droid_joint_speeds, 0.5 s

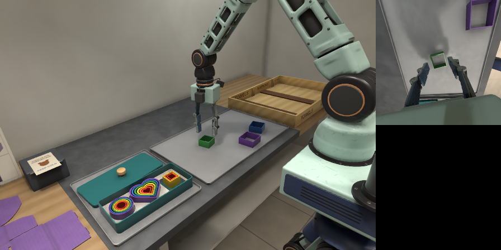R joints 3 34 3 107 -2 40 78, 501 -8 74, -1 0 -100, -97 -23 1, 60. Torso joints 401. Base. Camera -110 632 535, 67 -60 -44, -68 -73 -6

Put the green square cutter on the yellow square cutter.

[-0.01, 0.08, -0.01, 0.01, 0.00, -0.09, 0.00, 0.57, 0.000, 0.000, 0.000, 0.000]
